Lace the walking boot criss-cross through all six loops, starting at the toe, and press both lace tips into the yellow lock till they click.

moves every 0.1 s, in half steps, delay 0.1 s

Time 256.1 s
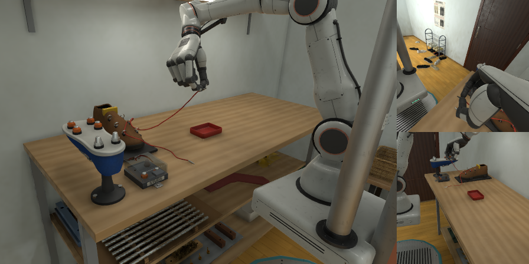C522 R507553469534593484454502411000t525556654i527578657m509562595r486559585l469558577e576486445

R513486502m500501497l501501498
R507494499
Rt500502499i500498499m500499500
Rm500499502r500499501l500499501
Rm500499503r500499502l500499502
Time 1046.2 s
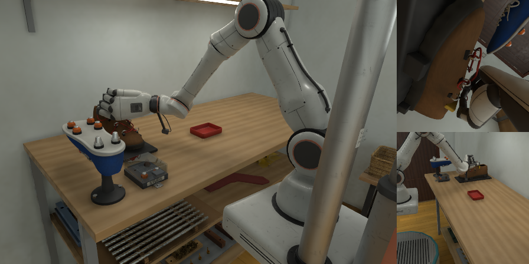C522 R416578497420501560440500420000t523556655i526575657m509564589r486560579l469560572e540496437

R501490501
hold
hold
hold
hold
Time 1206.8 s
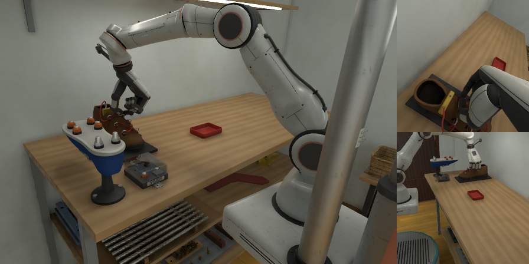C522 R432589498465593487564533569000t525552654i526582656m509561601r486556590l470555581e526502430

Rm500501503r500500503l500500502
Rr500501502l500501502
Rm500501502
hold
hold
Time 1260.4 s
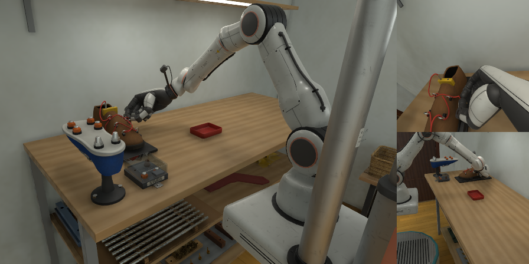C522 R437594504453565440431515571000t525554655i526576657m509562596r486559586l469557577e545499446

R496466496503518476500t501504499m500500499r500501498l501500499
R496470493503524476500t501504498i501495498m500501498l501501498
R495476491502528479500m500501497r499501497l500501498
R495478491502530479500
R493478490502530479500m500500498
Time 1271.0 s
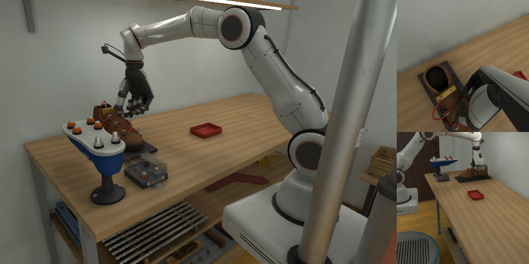C522 R433589496472584453529554579004t524548655i525586657m509562605r486557594l470556585e529503437

hold
hold
hold
hold
hold
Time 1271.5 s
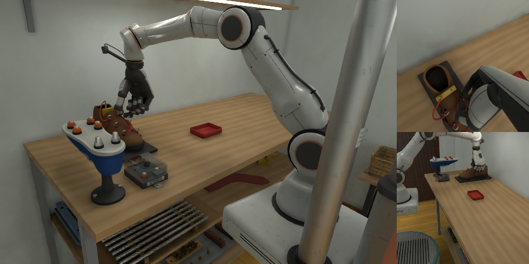C522 R433589496472584453529554579004t524548655i525586657m509562605r486557594l470556585e529503437

hold
hold
R504496502
R506492503t500499500i500501500
R508488503
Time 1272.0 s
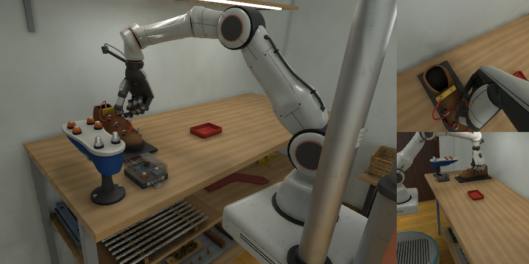C522 R433589497472584453529554579004t524548655i525586657m509562605r486557594l470556585e529503437

R511486506
R517488506
R521490505
R524492503
R525494501
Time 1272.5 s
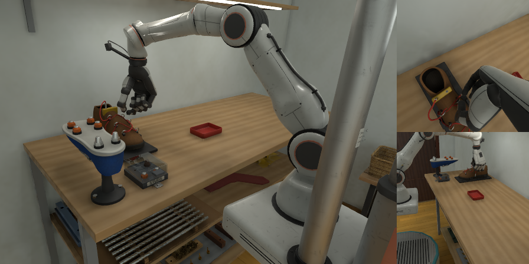C522 R437586498472584453529554579006t524547655i525587657m509562605r486557594l470556585e532501437

R520494501
R514496501
hold
hold
hold
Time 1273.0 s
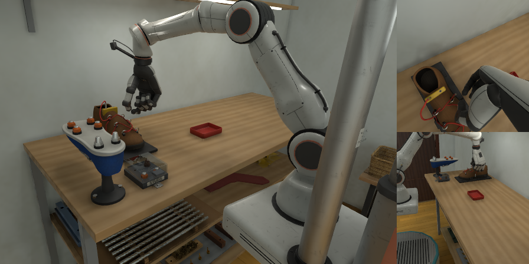C522 R440586499472584453529554579006t524547655i525587657m509562605r486557594l470556585e534500436

hold
hold
hold
hold
hold
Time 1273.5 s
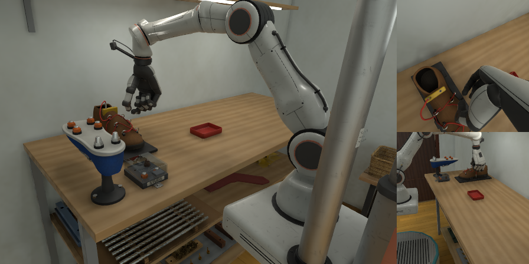C522 R440586498472584453529554579006t524547655i525587657m509562605r486557594l470556585e534500436

hold
hold
hold
hold
hold
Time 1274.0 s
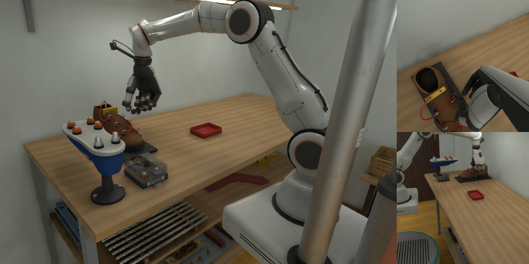C522 R440586498472584453529554579006t524547655i525587657m509562605r486557594l470556585e534500436

hold
hold
hold
hold
hold
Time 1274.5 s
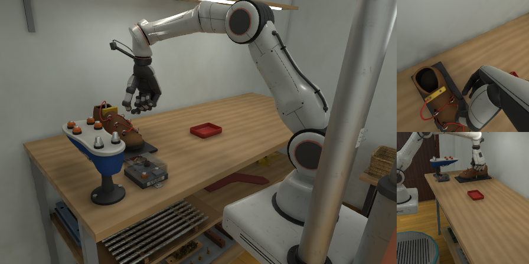C522 R440586498472584453529554579006t524547655i525587657m509562605r486557594l470556585e534500436

hold
hold
hold
hold
hold
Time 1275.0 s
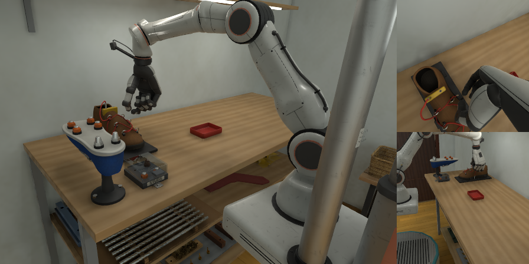C522 R440586498472584453529554579006t524547655i525587657m509562605r486557594l470556585e534500436

hold
hold
hold
hold
hold
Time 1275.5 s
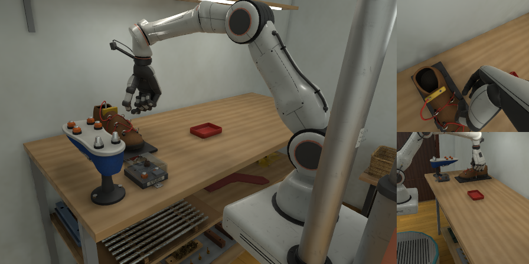C522 R440586498472584453529554579006t524547655i525587657m509562605r486557594l470556585e534500436

hold
hold
hold
hold
hold
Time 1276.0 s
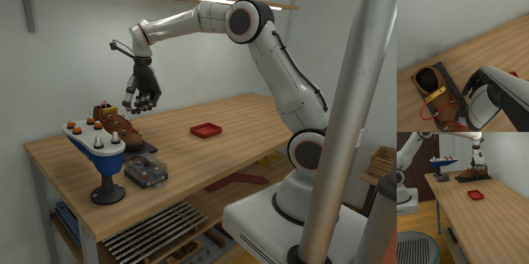C522 R440586498472584453529554579006t524547655i525587657m509562605r486557594l470556585e534500436

hold
hold
hold
hold
hold
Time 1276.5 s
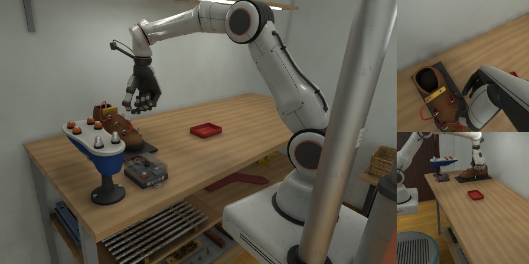C522 R440586498472584453529554579006t524547655i525587657m509562605r486557594l470556585e534500436

hold
R503498500499500501500
R506498503497496506500
R510502508492488510500
R515506513488480519500
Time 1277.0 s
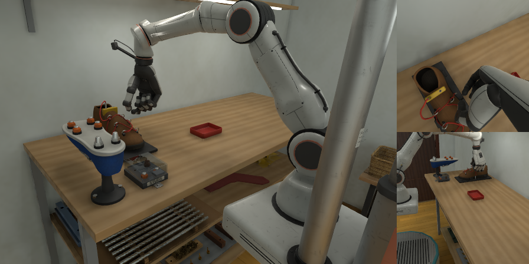C522 R441586499471581449523557579006t524547655i525587657m509562605r486557594l470556585e535500437

R517510519483474529500
R515512519484470533500
R509518516487470536500
R504524513491470541500
R499528511495472545500
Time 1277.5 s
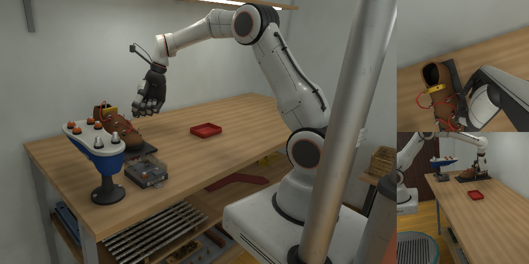C522 R442590502467564430483568571006t524547655i525587657m509562606r486557594l470556585e540502446

R498528510502476547500
R497528508508480547500
R497528506513484547500
R496530504516488545500
R497528500521492541500
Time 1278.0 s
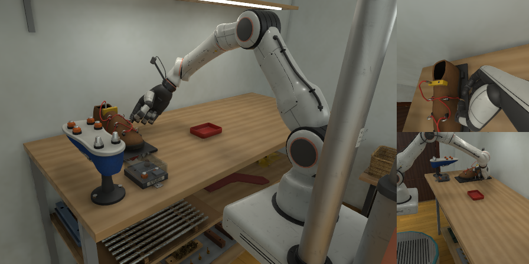C522 R440598503458554427442546567006t524547655i525587657m509562606r486557594l470556585e543504452

R496526496525496537500
R496520490524500529500
R498518489523504522500
R498514489518504516500
R499508493512502511500
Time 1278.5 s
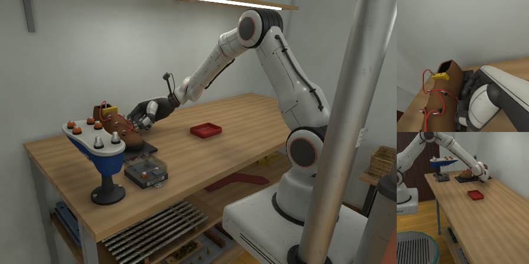C522 R438604502446556438433516572006t524547655i525587657m509562606r486557594l470556585e544503451

R500502497
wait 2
R501498499
Rt500501499i500499499
R500498497501500501500i500498500
R499500496
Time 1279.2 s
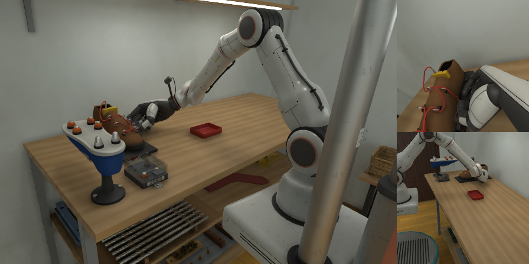C522 R438604502444557439433512573005t524547654i525586657m509562605r486557594l470556585e544503451

R497502494t500501500i500499500
R496504493
R495504491501500499500
R496502493
R497500494
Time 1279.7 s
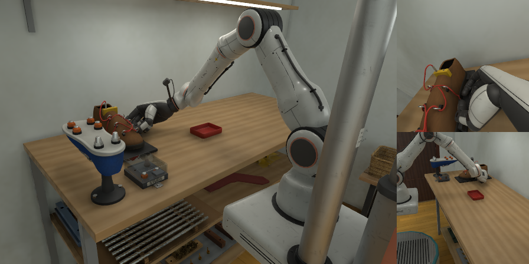C522 R436606500445557440433512573004t524548655i525585657m509562605r486557594l470556585e543503450

R499500496
R499500496
hold
hold
Rt500502500i500497500
Rt500504500i500495500
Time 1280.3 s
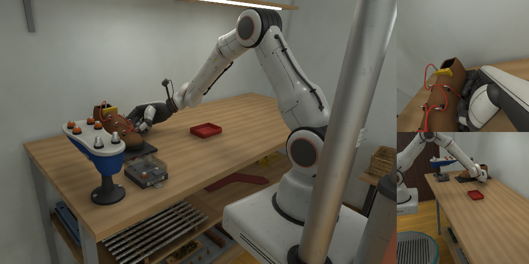C522 R436606500444557440433512573003t524549655i525585657m509562605r486557594l470556585e543503450

Rt500504500
Rt500504500i500495500
Rt500503500i501495500
Rt500503500i501495500
R501498499t500504500i501495500
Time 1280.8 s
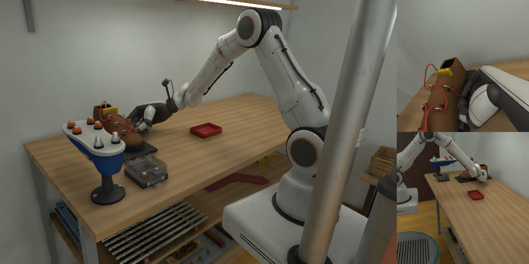C522 R436606500444557440433512573000t524554655i527577657m509562605r486557594l470556585e543503450

Rt500504500
Rt500500499i500499499
Rt500502498i500497498m500500498r500500498l500500498
Rt500503497m500499495r500500496l500500496
R501498499r500500496l501500496
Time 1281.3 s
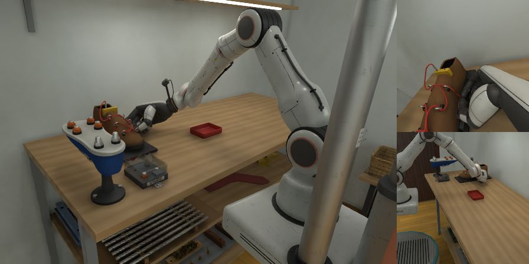C522 R436606500444557440433512573000t524554655i526576657m509561603r486557592l470556583e543503450

R503496500t500503499i500498499m500500495r500500496l501501496
R504492502m500500496r500501496l500501497
R506488503t501503499m500501497
R507486505r499501498
R507484505
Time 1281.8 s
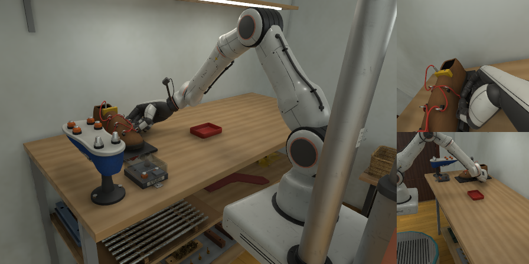C522 R437604500444557440433512573000t524554655i526576657m509562597r486558586l470557578e544502450

R506484503
R506486503
R504488502
R504490502
hold
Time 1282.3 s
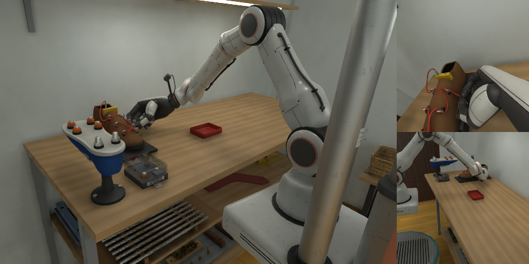C522 R438601501444557440433512573000t524554655i526576657m509562597r486558586l469557578e545501449

hold
hold
R501492501501500499500
R500484503502498496500
R497470506503496492500
R495464507503494489500
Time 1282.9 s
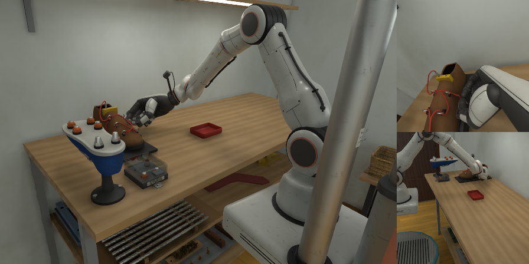C522 R437598502447560440432513572000t524554655i526576657m509562597r486558586l469557578e545500448

R495460507504498486500
R496462504504504483500m500500499l501500499
R493464498502514482500r500501499
R493468495502524479500t501504498i501497498m500501498r500501498l500501498
R495472491502530479500i501496498m500501497r500501497l500501498
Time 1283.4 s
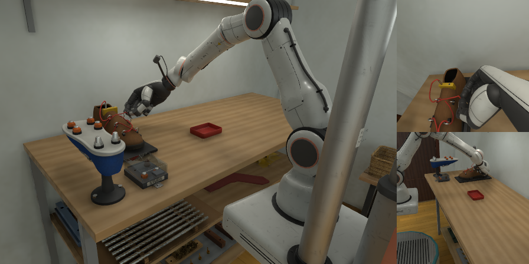C522 R436589503453569445442523578000t524554655i526576657m510562596r486559585l469557577e547495441

R495474491502532479500m500501497r500501497l500501498
R495480488502532479500m500500497
R493480490502530479500l501500499
R493484490502530482500
R493488490502532485500
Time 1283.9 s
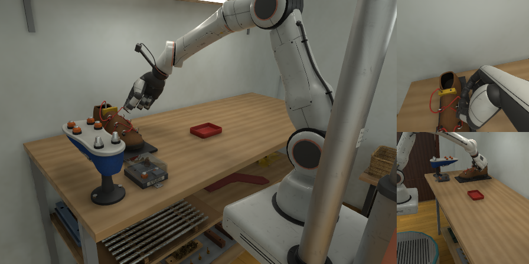C522 R434584502451578461473529592000t525554655i527576656m510563592r486559582l469558575e548490430

R492490488504534486500
R492494488504534486500
R492494488502536487500
R491494487502538487500
R491496487502540485500
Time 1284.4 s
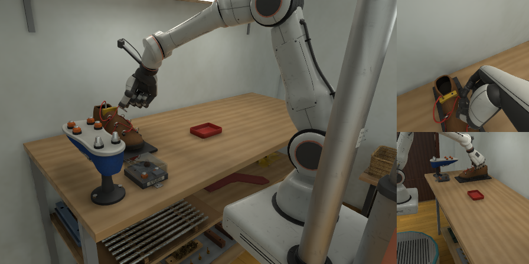C522 R431582500450584479508529595000t525554655i527576656m510563592r486559582l470558575e546489424

R492498488504540486500
R491500490505540487500
R490502492506538489500
R492502494508536490500
R496504496507528493500
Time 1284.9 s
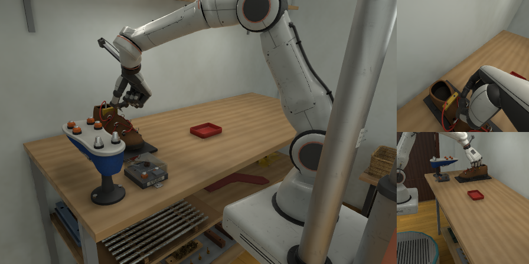C522 R428582500455589501545522587000t525554655i527576656m510563592r486559582l470558575e536493422

R497504497504520496500
R500502497502510496500
R501500499500504497500
Rt500503498i500498499
Rm500500502r500500501l500500501
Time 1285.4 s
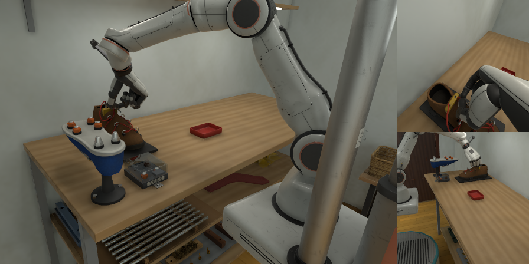C522 R427583500458590508554518582000t524554655i527576656m510563592r486559582l470558575e532495422

Rm500500503r500500502l500499502
Rm499499503r500500502
Rm499500503r500500502l501499502
R504500499
hold
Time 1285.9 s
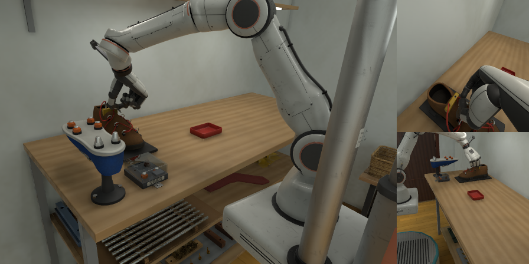C522 R427583500458590508554518582000t524554654i526576657m509562596r486559585l470557577e532495422

hold
hold
R503500500499500501500
R503502503497502503500
R504504504496506504500
R504506504491506505500
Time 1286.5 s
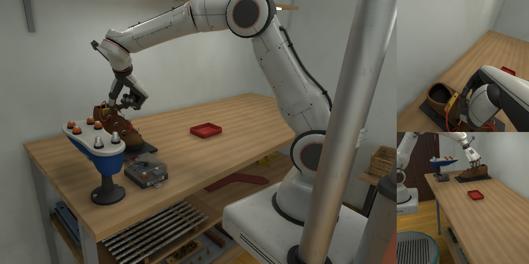C522 R427584500457590507555520581000t524554654i526576657m509563596r486559585l470557578e532496423

R504506504490506507500
R507504505491506505500
R507502502493504504500
R504502502494502503500
hold
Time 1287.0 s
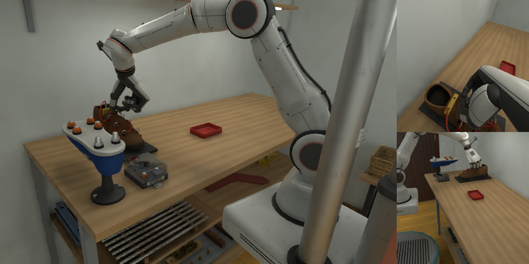C522 R428586501453588502558529576000t524554654i526576657m509563596r486559585l470557578e532496424

R503498500
hold
hold
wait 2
R504498499496498501500
R504500499491496502500
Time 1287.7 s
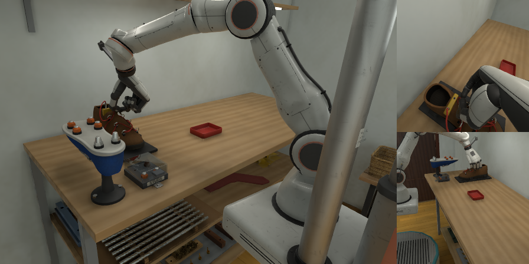C522 R428586500453588500557531576000t524554654i526576657m509563596r486559585l470557578e533496425

R507500499487494504500
R509502498483490505500
R510504499477488505500
R508506500473484503500
R507506499474480502500t501503499
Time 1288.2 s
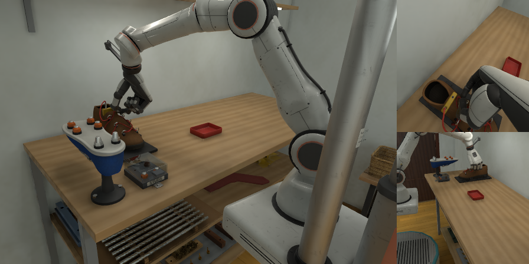C522 R429588499451585480549545574000t524554654i526576657m509563596r486559585l470557578e534497429

R506504500474478502500i501496498m500500499l500500499
R506502500479478503500r499500499l500501499
R506502500483478505500m500500499
R506502497489482502500i500497499r500500499
R504500499493488501500t501502499i500498499l501500500
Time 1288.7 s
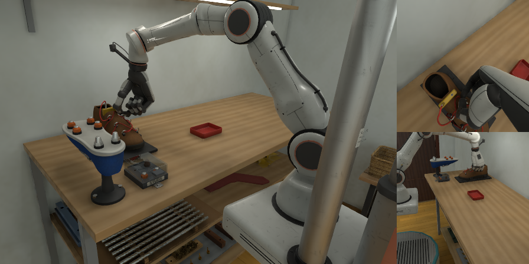C522 R430589498456579456534559573000t524554655i527576657m509563595r486559585l469558577e533500436

R503500500497494503500m500500501r500500501
R503500500l501499501
Rt500503499
hold
hold
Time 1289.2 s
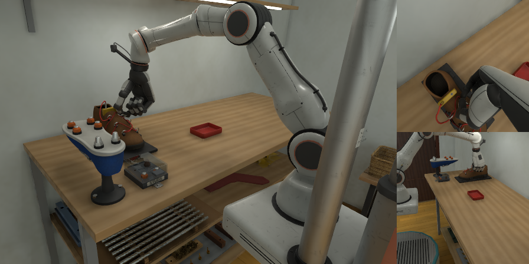C522 R431589498457578454531561573000t525554655i527576656m509562595r486559585l470557577e533501437

Rt500502499m500500501
Rt500501500i500499500
Rt500499500i500501500m500500499
Rt500498500i500502500m500500499
Rt500497500i500503500
